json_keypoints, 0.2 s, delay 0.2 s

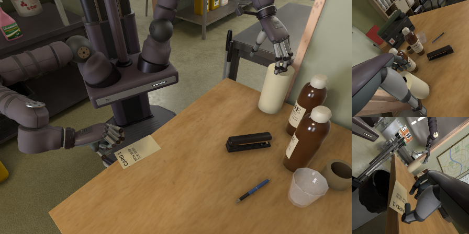R 541 -187 45, 22 48 -85, -11 88 47, 13, tips 16 20 122, 16 60 123, 7 35 80, -9 32 71, -22 32 63. L 547 398 212, 0 0 -100, -100 0 0, 114, tips 15 24 137, 21 -109 141, 4 -109 141, -13 -110 136, -28 -111 118. Camera 1076 -193 648, -66 29 -69, 43 90 -5
{"right": {"points": [514.4, -245.1, 146.5, 542.5, -201.8, 36.9, 538.8, -172.8, 52.4], "thumb": [15.7, 19.5, 121.7], "index": [16.3, 60.3, 122.9], "middle": [6.5, 35.0, 79.5], "ring": [-9.1, 32.4, 70.5], "little": [-22.4, 31.6, 62.8]}, "left": {"points": [547.2, 398.1, 331.8, 479.9, 398.0, 211.9, 614.1, 398.1, 211.7], "thumb": [15.0, 24.4, 137.4], "index": [21.1, -109.2, 140.6], "middle": [4.0, -109.3, 140.5], "ring": [-12.6, -110.0, 135.9], "little": [-28.0, -111.1, 118.1]}}

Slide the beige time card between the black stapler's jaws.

{"right": {"points": [510.4, -281.8, 127.2, 525.1, -220.5, 23.8, 523.2, -194.3, 44.4], "thumb": [14.7, 16.0, 121.7], "index": [17.1, 52.2, 123.2], "middle": [6.5, 35.0, 79.6], "ring": [-9.2, 32.4, 70.6]}, "left": {"points": [547.0, 398.1, 331.8, 479.9, 398.0, 211.9, 614.1, 398.1, 211.8]}}
